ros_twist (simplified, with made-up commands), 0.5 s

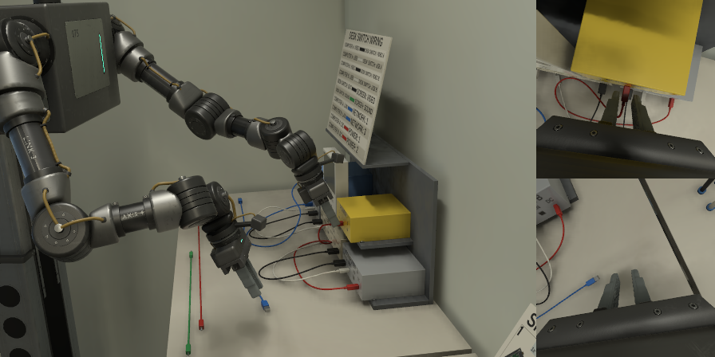R 536 -264 909, 42 0 -91, 0 -100 0, 22. L 701 27 948, 41 9 -91, 21 -98 0, 22. Base. Camera 698 -1356 1486, -11 95 -29, 99 10 -5

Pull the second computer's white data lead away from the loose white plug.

right_twist: {linear: {x: 0.000, y: 0.000, z: 0.000}, angular: {x: 0.00, y: 0.00, z: 0.00}}
right_gripper: {position: 0.022}
left_twist: {linear: {x: -0.132, y: 0.047, z: 0.056}, angular: {x: 0.00, y: 0.04, z: 0.05}}
left_gripper: {position: 0.012}
cmd_vel: {linear: {x: 0.000, y: 0.000}, angular: {z: 0.000}}
